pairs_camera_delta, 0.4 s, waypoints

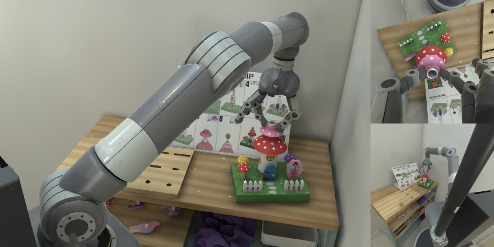R 263 -5 1216, -4 86 50, -87 -28 40, 31, tips 0 -29 175, 30 95 176, 0 26 177, -30 95 176. Camera 828, 0 -86 -50

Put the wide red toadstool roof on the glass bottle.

position x=+0 y=+7 z=+3 rotation rx=+0.1 ry=+0.0 rz=+0.0 grip=-15 thumb thumb_x=+0 thumb_y=+14 thumb_z=-4 index index_x=+0 index_y=+0 index_z=+0 middle middle_x=+0 middle_y=-21 middle_z=-7 ring ring_x=+0 ring_y=+1 ring_z=-1
